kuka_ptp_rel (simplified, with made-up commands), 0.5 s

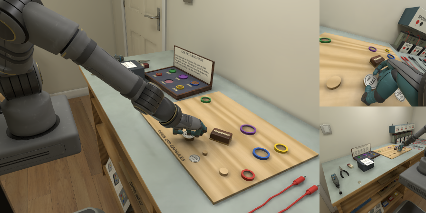R joints 84 39 48 113 23 7 -32, 474 -232 24, 22 36 -91, 84 -54 0, 20, tips 14 16 91, 14 61 92, 5 37 57. Torso joints 529. Base. Camera 145 -716 456, 37 78 -50, 90 -43 0

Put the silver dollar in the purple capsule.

PTP_REL {A1 -14.17, A2 -6.72, A3 -3.91, A4 3.21, A5 5.40, A6 -5.82, A7 8.20}
GRIP(16.4)
